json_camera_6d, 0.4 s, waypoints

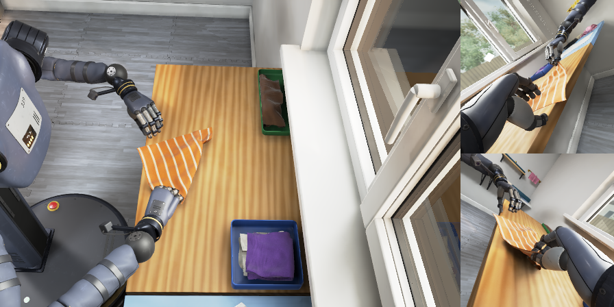R -185 131 1188, 9 8 99, 25 -97 5, 0, tips 18 49 123, 21 61 125, 4 49 125, -12 52 120, -28 52 109. L -265 -67 1343, 35 87 34, -50 -13 86, 42, tips 15 -19 124, 21 -76 125, 4 -76 125, -13 -77 122, -27 -79 109. Base. Camera 1846, 5 -59 -80
{"right": {"position": [-0.185, 0.131, 1.188], "rotation": [-0.964, -0.242, 0.111, 0.249, -0.967, 0.051], "gripper": 0.000, "thumb": [0.018, 0.049, 0.123], "index": [0.021, 0.061, 0.125], "middle": [0.004, 0.049, 0.125], "ring": [-0.012, 0.052, 0.120], "little": [-0.028, 0.052, 0.109]}, "left": {"position": [-0.265, -0.067, 1.343], "rotation": [-0.790, 0.473, -0.390, -0.501, -0.132, 0.856], "gripper": 0.042, "thumb": [0.015, -0.019, 0.124], "index": [0.021, -0.076, 0.125], "middle": [0.004, -0.076, 0.125], "ring": [-0.013, -0.077, 0.122], "little": [-0.027, -0.079, 0.109]}, "base": [0.000, 0.000, 0.000]}

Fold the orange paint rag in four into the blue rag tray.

{"right": {"position": [-0.185, 0.131, 1.188], "rotation": [-0.964, -0.242, 0.111, 0.249, -0.967, 0.052], "gripper": 0.000, "thumb": [0.017, 0.063, 0.117], "index": [0.020, 0.052, 0.122], "middle": [0.005, 0.044, 0.123], "ring": [-0.012, 0.052, 0.120], "little": [-0.028, 0.052, 0.109]}, "left": {"position": [-0.285, -0.038, 1.350], "rotation": [-0.675, 0.575, -0.461, -0.557, 0.012, 0.830], "gripper": 0.043, "thumb": [0.015, -0.018, 0.124], "index": [0.021, -0.076, 0.125], "middle": [0.004, -0.076, 0.125], "ring": [-0.013, -0.076, 0.122], "little": [-0.027, -0.078, 0.109]}, "base": [0.000, 0.000, 0.000]}
